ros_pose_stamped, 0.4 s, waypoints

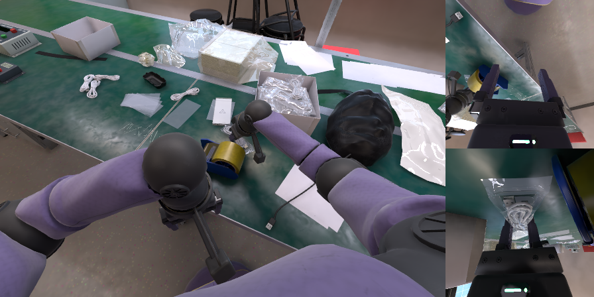R 467 -210 767, 42 7 -91, -18 98 0, 24. L 226 -18 902, 0 0 -100, 0 100 0, 68. Camera 116 -28 1249, 54 -21 -82, -36 -93 0
right_pose: {position: {x: 0.4667, y: -0.2097, z: 0.7673}, orientation: {x: -0.088, y: 0.972, z: 0.019, w: 0.216}}
right_gripper: {position: 0.0238}
left_pose: {position: {x: 0.2259, y: -0.0183, z: 0.9024}, orientation: {x: 0.001, y: -1.000, z: -0.001, w: 0.001}}
left_gripper: {position: 0.0680}

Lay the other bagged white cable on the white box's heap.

right_pose: {position: {x: 0.4671, y: -0.2100, z: 0.7920}, orientation: {x: -0.088, y: 0.972, z: 0.019, w: 0.215}}
right_gripper: {position: 0.0144}
left_pose: {position: {x: 0.2261, y: -0.0181, z: 0.9023}, orientation: {x: 0.001, y: -1.000, z: -0.001, w: 0.001}}
